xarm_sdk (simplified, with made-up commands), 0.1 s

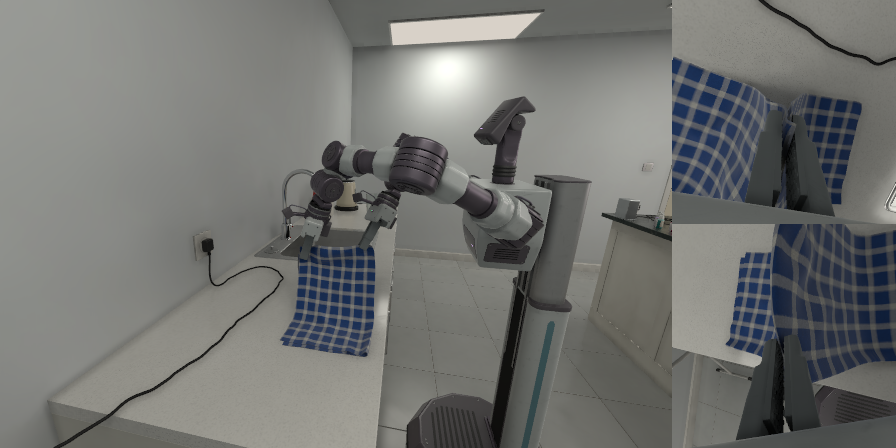R 466 253 1101, 41 34 -84, 37 -91 -18, 5. L 628 269 1068, 32 -4 -95, 13 -99 9, 7. Camera 367 1038 1387, 20 -94 -26, -98 -21 1
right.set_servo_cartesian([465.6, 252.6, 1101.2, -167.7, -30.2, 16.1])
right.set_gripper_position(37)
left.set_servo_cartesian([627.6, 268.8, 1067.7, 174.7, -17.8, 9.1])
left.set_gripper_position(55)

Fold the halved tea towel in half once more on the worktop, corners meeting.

right.set_servo_cartesian([461.5, 265.3, 1153.0, -163.8, -32.5, 14.6])
right.set_gripper_position(0)
left.set_servo_cartesian([623.4, 281.0, 1120.4, 172.9, -21.0, 9.7])
left.set_gripper_position(38)
